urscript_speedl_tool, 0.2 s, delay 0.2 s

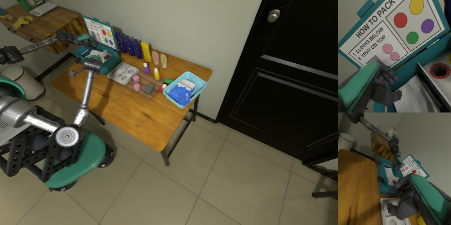R -471 624 684, -14 95 28, -46 -31 83, 28, tips 15 26 124, 21 68 125, 4 69 125, -12 69 122, -28 70 110. L -639 721 1045, 11 97 19, -52 22 -82, 24, tips 15 -27 124, 21 -67 125, 4 -66 125, -12 -67 122, -28 -69 109. Base. Camera 1528, -6 86 51, 100 7 0

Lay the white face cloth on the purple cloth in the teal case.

speedl(in_tool([0.000, 0.000, 0.000, 0.00, 0.00, 0.00]), a=5) # right
rq_move(181) # right
set_thumb([0.000, 0.000, 0.000]) # right
set_index([0.000, 0.000, 0.000]) # right
set_middle([0.000, 0.000, 0.000]) # right
set_ring([0.000, 0.000, 0.000]) # right
set_little([0.000, 0.000, 0.000]) # right
speedl(in_tool([-0.001, 0.002, -0.002, 0.00, 0.00, 0.00]), a=5) # left
rq_move(191) # left
set_thumb([0.000, 0.000, 0.000]) # left
set_index([0.000, 0.000, 0.000]) # left
set_middle([0.000, 0.000, 0.000]) # left
set_ring([0.000, 0.000, 0.000]) # left
set_little([0.000, 0.000, 0.000]) # left
set_base([0.000, 0.000, 0.00])
